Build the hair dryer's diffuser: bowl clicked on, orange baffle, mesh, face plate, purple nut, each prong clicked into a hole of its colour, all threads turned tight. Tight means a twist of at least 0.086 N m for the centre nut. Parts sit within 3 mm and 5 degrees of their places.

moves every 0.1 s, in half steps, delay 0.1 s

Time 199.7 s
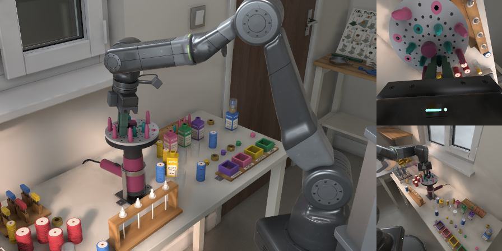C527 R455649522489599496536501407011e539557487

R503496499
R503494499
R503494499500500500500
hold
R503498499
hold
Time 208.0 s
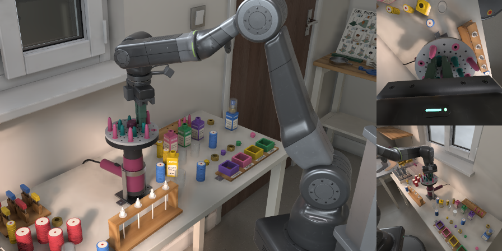C527 R468649536500600500543500410011e542557491

R498528495
R498530495
R498528495
R500512496
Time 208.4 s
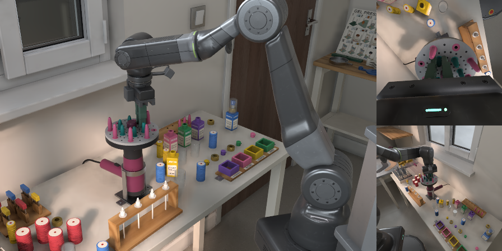C527 R468650536500600501543501410011e541557491

R503500499
R503496499
hold
hold
R501496498499500502510
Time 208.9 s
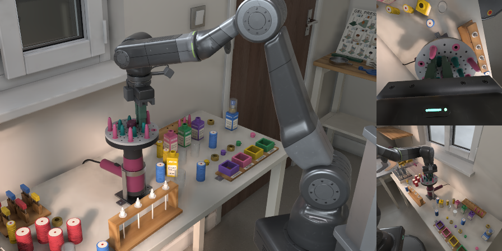C527 R468650536500600500543500410011e541557491

R501496498499500502509
hold
hold
hold
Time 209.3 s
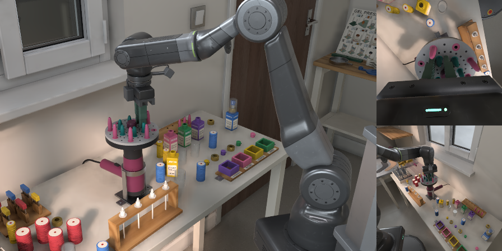C527 R467649536500600500543500410021e542557491

hold
R503484499
R503462499
R507448509
R516448529
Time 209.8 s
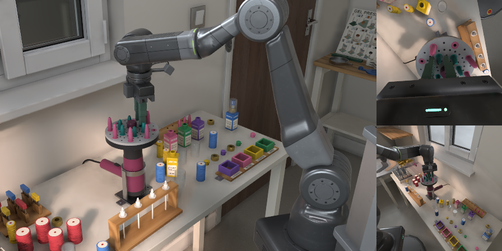C527 R467646536500600500543500410020e543556491

R522458551
R524474567500498500500
R527494579
R529512589
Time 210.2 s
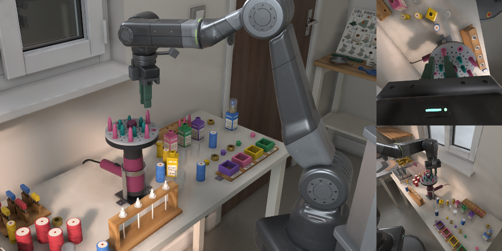C527 R471637546500600500544500410020e545556494

R530526593500498500500
R531538596
R531544596
R529548595503498499500
